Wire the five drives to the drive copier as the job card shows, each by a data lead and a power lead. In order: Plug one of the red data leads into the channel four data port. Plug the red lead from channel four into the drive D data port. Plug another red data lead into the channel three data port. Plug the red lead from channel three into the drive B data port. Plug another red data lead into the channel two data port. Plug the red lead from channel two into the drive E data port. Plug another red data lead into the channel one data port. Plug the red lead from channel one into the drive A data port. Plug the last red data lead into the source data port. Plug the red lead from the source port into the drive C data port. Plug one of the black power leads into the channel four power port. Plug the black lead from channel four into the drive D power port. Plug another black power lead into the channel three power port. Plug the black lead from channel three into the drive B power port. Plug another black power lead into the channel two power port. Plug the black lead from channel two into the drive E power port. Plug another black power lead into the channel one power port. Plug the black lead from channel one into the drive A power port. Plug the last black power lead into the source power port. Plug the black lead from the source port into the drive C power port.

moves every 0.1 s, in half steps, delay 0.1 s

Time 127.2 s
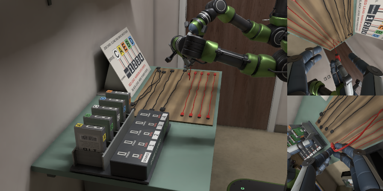C526 R552610583467592481571538559000t500489645i512507647m488501645e660601617 L542612571513565574436448557069t500544646i512458647m488457646e631601512

R489500506536506468500t500517492i500483492m500489494 L503450414461516543500t500488500i500512500m500512500
R487500507542510463500t500516492i500483491 L503446400457516547500t500488500i500512500m500512500
R489498509543514458500i500482491m500491495 L504442395454516547500t500489498i500508499m500508499
R493494510545518460500 L507442392451514545500t500497500i500503500m500502500
R496492510542520463500 L509444399452512540500t500492498i500506499m500506499
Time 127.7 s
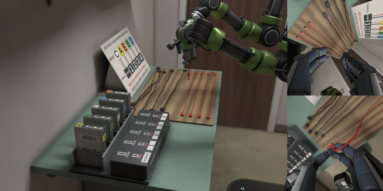C526 R550611585489599507579504561000t500492644i512507646m488497644e641597611 L542603552497584554459450576034t500525645i512474646m488474646e629601512

R499492510538520470500 L509450411458508535500t500481493i500516496m500515496
R502492507525516480500 L508466440471506524500t500496499i500503499m500503499
L505480469t500507502i500496501m500496501
R503496503 Lt500512504
hold
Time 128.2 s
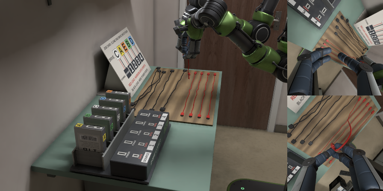C526 R549610587508596527584479550000t500492644i512507646m488497644e632594606 L542596538482592534471462588021t500518643i512481645m488480645e628601511

hold
hold
hold
Rt500514493i500481490
B500505500
B500514500
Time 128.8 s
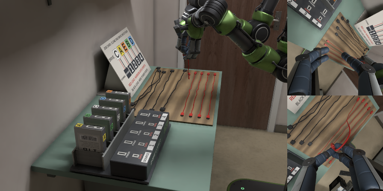C526 R549610587508596527584479550000t500491644i512507646m488497644e631594606 L542595538482592534472462588032t500525645i512477646m488476646e628601511

B500525500
B500535501
L498502487 B499543501
B499550501
B500555501
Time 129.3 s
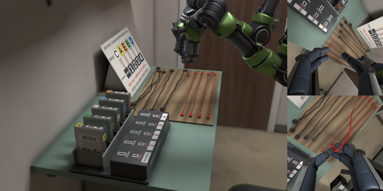C526 R546610574508596527584479550000t500491644i512507646m488497644e627594592 L539595524482592533471463588032t500525645i512477646m488476646e624601497

B500559501
B499561501
B499560501
B500558501
B500555501
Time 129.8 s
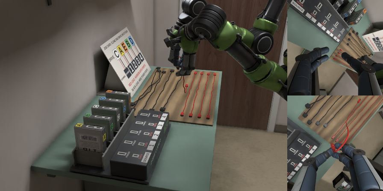C526 R537610543508596527584479550000t500491644i512507646m488497644e619594562 L530596493482592534471462588032t500525645i512477646m488476646e616601467

B499550501
R503498506500500500500 B499542501
Rt500513494i500480489 B500533500
B500524500
R504500507 B500514500
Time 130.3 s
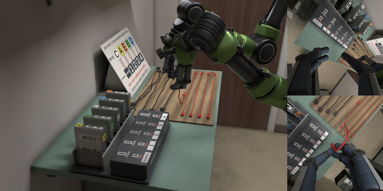C526 R530610518508596528584478551000t500491644i512507646m488497644e613594538 L524596468482592534471462588032t500525645i512477646m488476646e610601443

hold
hold
hold
hold
hold
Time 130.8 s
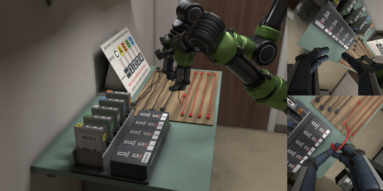C526 R530610516508596527584479551000t500491644i512507646m488497644e612594535 L523595466481592533471462588032t500525645i512477646m488476646e609601440

hold
hold
hold
R474486492499500501500
R446474478499500504500
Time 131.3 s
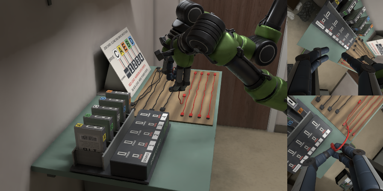C526 R530610515508596527584478551000t500491644i512507646m488497644e611593534 L523596465481592534471462588032t500525645i512477646m488476646e609601440

R416470463497498506500
R406482456499498507500
R417522462500498503500
R439564471500500500500t500517492i500477487m500489494
R464600482500500497500t500521489i500474484m500486492
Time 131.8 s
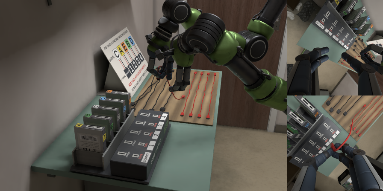C526 R513608508506596527584480551000t500491644i512507646m488497644e598586529 L523596465481592534471462588032t500525645i512477646m488476646e609601440

R483616492500502497500t500524486i500472482m500484490
R494626497t500528483i500469480m500482488
R500628500t500530480i500467477m500480486
R503620500500500500500t500531479i500466476m500479485
R504606501
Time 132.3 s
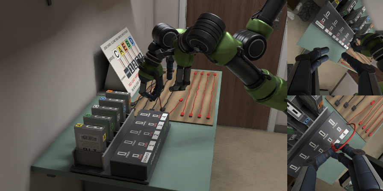C526 R509629506508596527584478550000t500492644i512506646m488494642e599587529 L523595466481592533471462588032t500525645i512477646m488476646e609601440

R504588501
R504570501
R503544503
R503522503t500526485i500468479m500485489
Rt500521489i500472482m500489492
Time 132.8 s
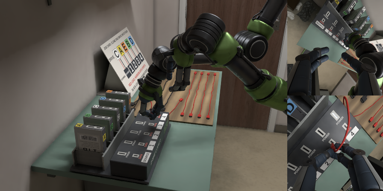C526 R509647506509596528584478550000t500493643i512506646m488493642e600587530 L523596466481592534471462588032t500525645i512477646m488476646e609601440

R504502501t500516493i500476485m500493495
Rt500511495i500479488m500496497
Rt500512495
hold
L503498503
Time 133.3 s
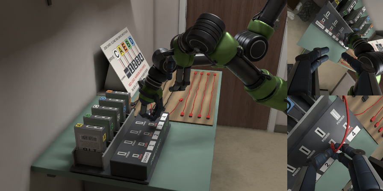C526 R509648506508596527584478550000t500491644i512506646m488495643e601588530 L523596466481592534471462588032t500525645i512477646m488476646e609601440

R501498501
hold
L503498503
R503498503
hold
R503498503
hold
R504496513
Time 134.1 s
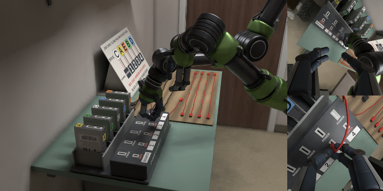C526 R509648506508596527584478550000t500491645i512506646m488495643e601588530 L523595466481592534471462588032t500525645i512477646m488476646e609601440

R509494528
R513492544
R515490554
R516492555
R515496551
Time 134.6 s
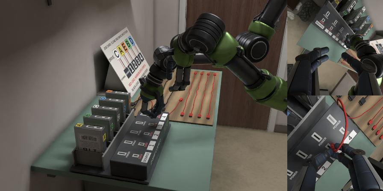C526 R511647512508596527584479550000t500491645i512506646m488495643e603589533 L523595466481592534471462588032t500525645i512477646m488476646e609601440

R513500544
R512504539
R512504539
R512504539
R510504532
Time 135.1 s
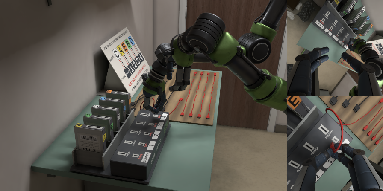C526 R513647521508596527584479550000t500491645i512506646m488495643e607592536 L523595466481592534471462588032t500525645i512477646m488476646e609601440

R507502521500498500500
hold
hold
hold
hold
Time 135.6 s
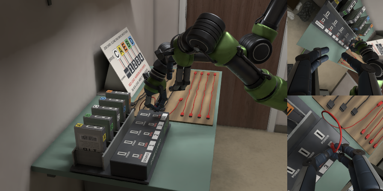C526 R514648525508596527583478551000t500491645i512506646m488495643e608593538 L523595466481592534471462588032t500525645i512477646m488476646e609601440

hold
hold
hold
hold
hold
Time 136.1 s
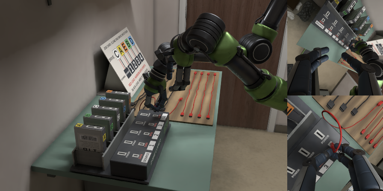C526 R514648525508596527583478551000t500491645i512506646m488495643e609593538 L523595466481592534471462588032t500525645i512477646m488476646e609601440

hold
hold
hold
hold
hold
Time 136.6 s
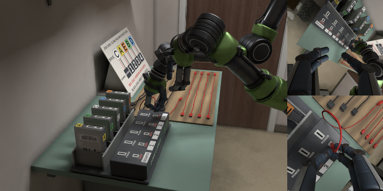C526 R514648525508596527583478551000t500491645i512506646m488495643e608593538 L523595466481592534471462588032t500525645i512477646m488476646e609601440

R504504501496498501500
R504508501492496503500
R506512500487494502500
R506512500486492503500
R504510501
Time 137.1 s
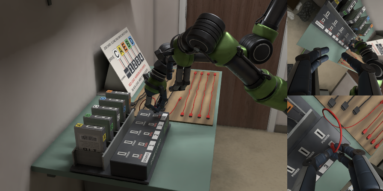C526 R514649524507597524582481553000t500491645i512506645m488495643e610593539 L523595466481592534471462588032t500525645i512477646m488476646e609601440

R503510503
R503508500
R503508500
hold
hold
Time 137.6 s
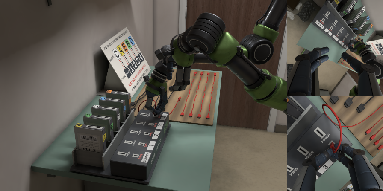C526 R514651524505598520581484556000t500491645i512506645m488495643e611594540 L523595466481592534471462588032t500525645i512477646m488476646e609601440

Rt500517492i500477486m500491495
Rt500521490i500474484m500488493
Rt500524486i500472481m500486491
Rt500528484i500469479m500484489
R503502500t500532479i500466475m500481486
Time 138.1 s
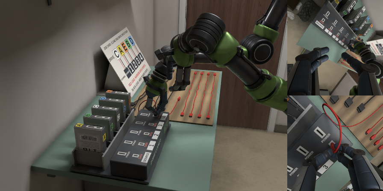C526 R514652524505598520581484556000t500491644i512506645m488494642e611594540 L523595466481592534471462588032t500525645i512477646m488476646e609601440

Rt500527483i500469478m500484489
R504504501t500522488i500472482m500489492
R504508501t500520489m500490493
R504512501t500524486i500470480m500487491
R504516501t500528483i500468478m500484489
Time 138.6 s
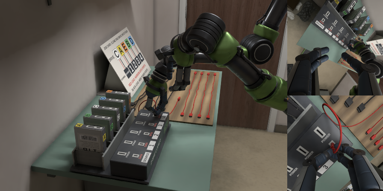C526 R514652524505598520581484556000t500492644i512506645m488493642e611594540 L523595466481592534471462588032t500525645i512477646m488476646e609601440

R503518503499500499500t500531480i500466475m500481486 L501498501
R503522503i500465475
R504524501
R506528503t500533475i500470483
R507528501
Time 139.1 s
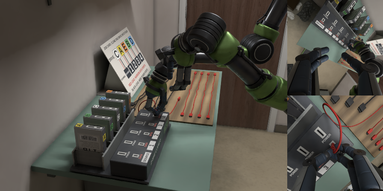C526 R514652524504598520581485556000t500493643i512507645m488492641e610594540 L523595466481592534471462588032t500525645i512477646m488476646e608601440

hold
R507522501t500527480i500466480m500486489
Rt500525482m500487490
hold
R504510504
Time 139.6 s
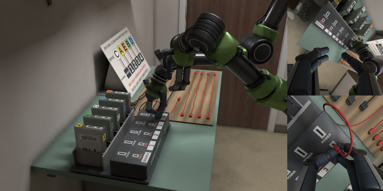C526 R514655524505598520581484556000t500499639i512512648m488488638e610594540 L523595466481592534471462588032t500525645i512477646m488476646e608601440

hold
R504512504
R504514504
R504518504
hold
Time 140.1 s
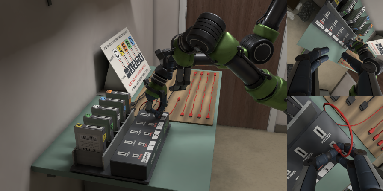C526 R514655524505598520581485556000t500499639i512512648m488489638e610594540 L523595466481592534471462588032t500525645i512477646m488476646e608601440

hold
hold
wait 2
R507518504 L500500503
L497500503
hold
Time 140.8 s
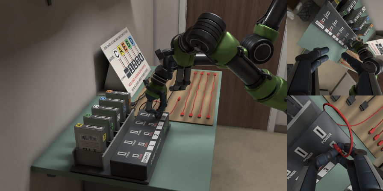C526 R514655524505598520581485556000t500500638i512512648m488488638e610594540 L523595466481592534471462588032t500525645i512477646m488476646e608601440

hold
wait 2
R506512506
R506506506
R506498506
R504494504
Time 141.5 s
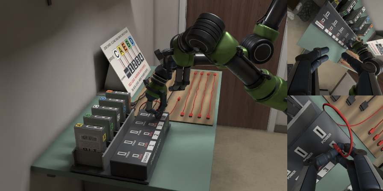C526 R514655524505598520581485556000t500500638i512512648m488488638e610594540 L523595466481592534471462588032t500525645i512477646m488476646e608601440

R506494503
R504494501
Rt500521487i500467482m500491494
Rt500517491i500471485m500494497
Rt500512494i500475488m500498499
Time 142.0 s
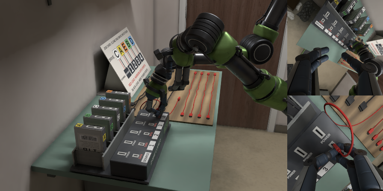C526 R514654524505598520581484556000t500499639i512512648m488489639e611594540 L523595466481592533471462588032t500525645i512477646m488476646e608601440

Rt500508497i500479491m500501501
hold
hold
L506500500
hold
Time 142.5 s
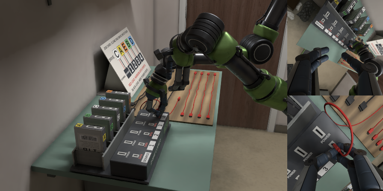C526 R514654524505598520581484556000t500499641i512512649m488491641e611594540 L523595466481592534471462588032t500525645i512477646m488476646e608601440

hold
L504498501
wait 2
R501472501 L503502506501500499500t500509500i500491500m500491500
R501442501 L503504511504500496500t500517500i500482500m500483500
R503408500 L502508518508500494500t500517500i500483500m500483500
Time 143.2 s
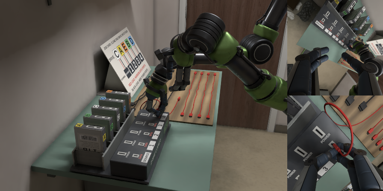C526 R514653524506598520581484556000t500499641i512512649m488491641e611594540 L523595466482592534471462588036t500527645i512475646m488474646e609601440

R506386500499500501500 L500510523510498493500
R508372497496498504500 L500514531514498488500i500495500m500495500
R515368493492498511500t500512493i500475488m500495497 L501520540518496484500
R531378483483494520500t500516490i500472485m500492495 L498530559528494477500
R546394472475492529500t500519487i500469483m500490493 L500540578536492468500
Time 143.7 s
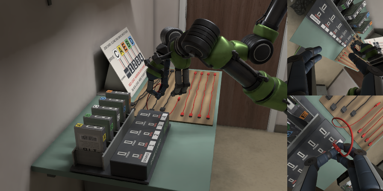C526 R515631524502598518581488557000t500499640i512512649m488491641e611594540 L523598471487591541467458584069t500544645i512458647m488458646e609601440

R560416464467488534500t500522485i500466481m500488492 L500548592540488461500
R565434460462488539500t500524482i500464478m500486490 L501550596543486458500
R563450461462490536500t500526481i500462477m500485489 L501548591540486458500
R559462465466492532500 L501542579536486463500
R549470472472494526500 L499534564529488470500
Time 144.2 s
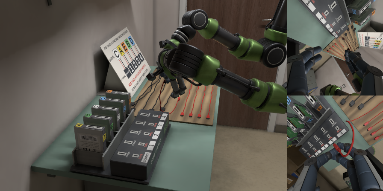C526 R525614516479598496576519562000t500500640i512512649m488489639e627599543 L523607489506578563449448569069t500544645i512458647m488458646e610601441

R541478478478496520500 L501526548522490477500
R525486486t500524483i500464479m500487491 L500516531514494486500
Rt500521486i500466481m500490493 L502508516
R506496497t500516490i500471484m500494496
Rt500511494i500475488m500498499
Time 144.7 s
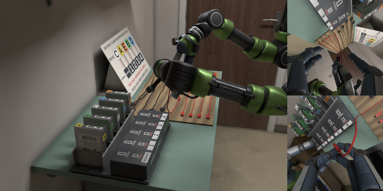C526 R531609511467592482571537560000t500500640i512512649m488489639e640601546 L523612498513566574437448557069t500544645i512458647m488458646e611601441

Rt500508496i500478490m500500501
Rm500499500
hold
hold
L503498500
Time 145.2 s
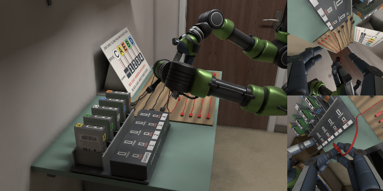C526 R532610511467592482571537560000t500499640i512512649m488491641e640601546 L523612499513566574437448557069t500544645i512458647m488458646e611601441

hold
hold
L503498500
hold
hold
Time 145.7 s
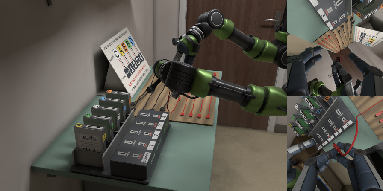C526 R532610511467592482571537560000t500499640i512512649m488491641e640601546 L523612499513566574437448557069t500544645i512458647m488458646e611601441

hold
hold
hold
hold
hold
